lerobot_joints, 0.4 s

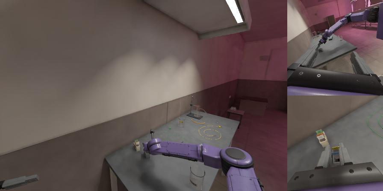R joints 116 76 52 100 -127 -53 -91, 631 -505 961, 75 -34 -57, -41 -91 0, 24. L joints 123 37 42 85 58 -87 68, 517 58 1124, -25 -97 -7, -86 26 -43, 94. Torso joints 719. Base. Camera 123 -59 1488, 76 -61 -23, -63 -78 0
{"right_j1.pos": 115.9, "right_j2.pos": 76.3, "right_j3.pos": 51.7, "right_j4.pos": 99.6, "right_j5.pos": -126.9, "right_j6.pos": -53.3, "right_j7.pos": -91.5, "right_grip.pos": 26, "left_j1.pos": 123.2, "left_j2.pos": 36.5, "left_j3.pos": 41.7, "left_j4.pos": 85.5, "left_j5.pos": 58.3, "left_j6.pos": -86.5, "left_j7.pos": 67.8, "left_grip.pos": 100, "t1.pos": 719.0, "forward.pos": 0.0, "left.pos": 0.0, "turn_left.pos": 0.0}

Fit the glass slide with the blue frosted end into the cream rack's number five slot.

{"right_j1.pos": 121.3, "right_j2.pos": 77.2, "right_j3.pos": 58.2, "right_j4.pos": 99.4, "right_j5.pos": -113.7, "right_j6.pos": -61.2, "right_j7.pos": -102.0, "right_grip.pos": 23, "left_j1.pos": 123.2, "left_j2.pos": 36.5, "left_j3.pos": 41.8, "left_j4.pos": 85.4, "left_j5.pos": 58.3, "left_j6.pos": -86.6, "left_j7.pos": 68.0, "left_grip.pos": 100, "t1.pos": 718.0, "forward.pos": 0.1, "left.pos": 0.0, "turn_left.pos": 0.0}
